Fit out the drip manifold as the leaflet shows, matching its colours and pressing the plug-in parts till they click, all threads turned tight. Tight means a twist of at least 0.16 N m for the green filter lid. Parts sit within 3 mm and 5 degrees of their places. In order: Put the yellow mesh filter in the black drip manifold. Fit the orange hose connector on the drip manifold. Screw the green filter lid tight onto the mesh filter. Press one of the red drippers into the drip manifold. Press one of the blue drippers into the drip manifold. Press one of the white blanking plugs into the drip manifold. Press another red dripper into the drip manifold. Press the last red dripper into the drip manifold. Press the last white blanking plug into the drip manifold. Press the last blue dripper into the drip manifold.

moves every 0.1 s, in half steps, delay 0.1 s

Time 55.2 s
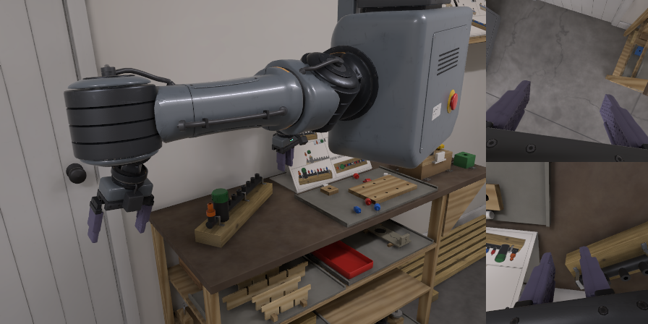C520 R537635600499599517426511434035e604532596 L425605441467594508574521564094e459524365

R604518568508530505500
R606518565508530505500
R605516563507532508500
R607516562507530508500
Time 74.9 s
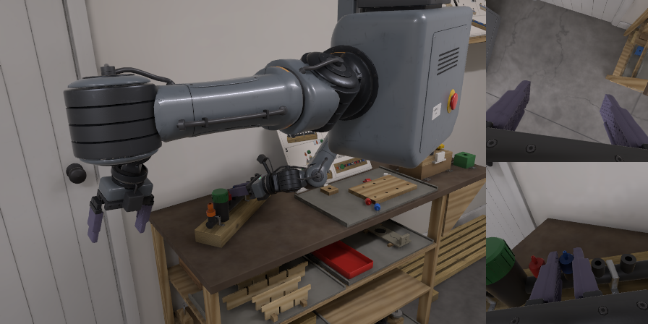C520 R483643571415532541544500590019e588574581 L425605441467594508574521564094e459524365

hold
hold
R500498500
hold
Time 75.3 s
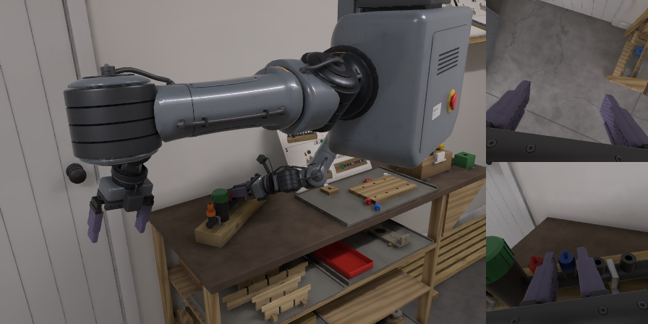C520 R483644571415533541544500590028e588574581 L425605441467594508574521564094e459524365

hold
hold
R506490498
R513480495500500500514
R517472494
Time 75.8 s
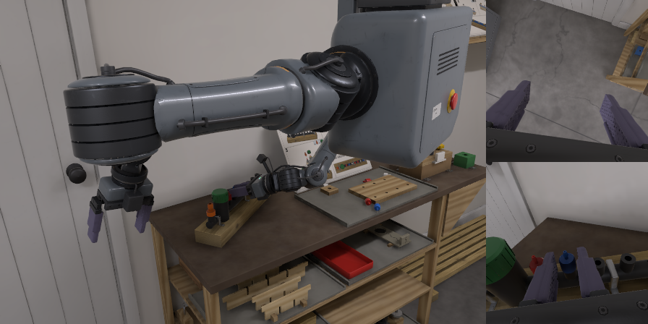C520 R484641570415533541544500590028e589573582 L425605441467594508574521564094e459524365

R521468494e512480515
R533468509497502499500
R549472533493504498500
R568484562481506494500
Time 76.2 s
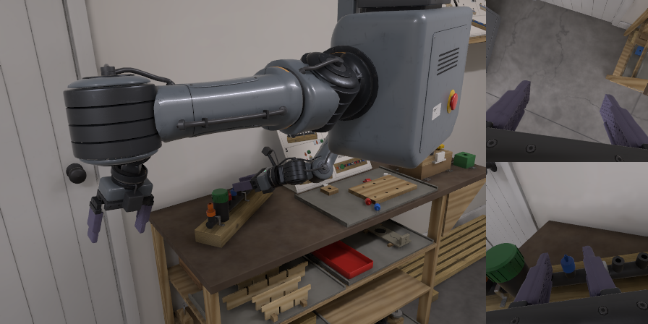C520 R492635573416535542545502589042e596567587 L425605441467594508574521564094e459524365

R580494581471508492500
R590502590466512489500e610422525
R595508588461514487500e603426513
R597510587461518487500e603434500
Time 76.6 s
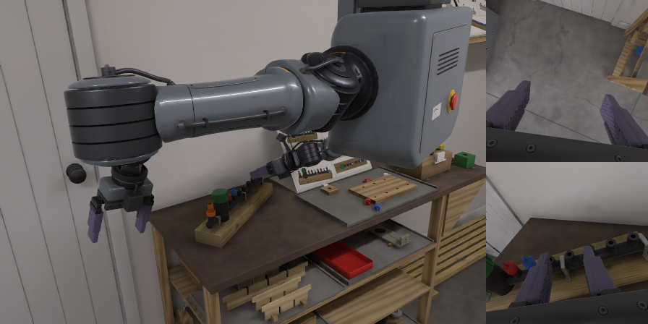C520 R508634589422548539552517584042e620551592 L425605441467594508574521564094e459524365

R600512584463518486500e593444491
R603514581462520484500
R606514578464522484500
R609514574466522483500
